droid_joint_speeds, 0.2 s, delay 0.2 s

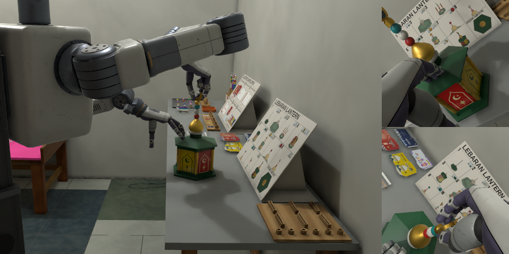R joints 106 23 -102 96 68 -87 98, 602 -72 285, 0 0 -100, 91 -41 0, 11, tips 9 33 124, 23 56 125, 7 62 127, -10 41 61, -22 40 55. L joints 36 29 -52 113 34 -55 16, 519 -8 120, 21 -22 -95, -65 70 -30, 96, tips 15 12 123, 21 -106 124, 4 -106 125, -13 -107 122, -28 -104 102. Torso joints 693. Base. Camera -420 -868 528, 75 60 -27, 63 -77 4

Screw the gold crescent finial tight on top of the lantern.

[-0.01, -0.07, 0.01, -0.10, 0.06, -0.13, 0.13, 1.00, 0.000, 0.000, 0.000, 0.000, 0.000, 0.000, 0.000, 0.000, 0.000, 0.000, 0.000, 0.000, 0.000, 0.000, 0.000, 0.00, 0.00, 0.00, 0.00, 0.00, 0.00, 0.00, 0.08, 0.000, 0.000, 0.000, 0.000, 0.000, 0.000, 0.000, 0.000, 0.000, 0.000, 0.000, 0.000, 0.000, 0.000, 0.000, 0.000, 0.000, 0.000, 0.00]
